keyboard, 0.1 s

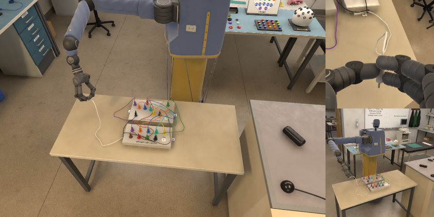R -484 1033 947, 29 79 -54, -51 -35 -79, 0, tips 0 -12 158, 15 4 156, -15 15 163. Base. Camera 1249, 0 77 64, 100 0 0

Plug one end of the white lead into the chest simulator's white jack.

> a8 r25 s11 k5 q1 l1 B 0 0 -0.1
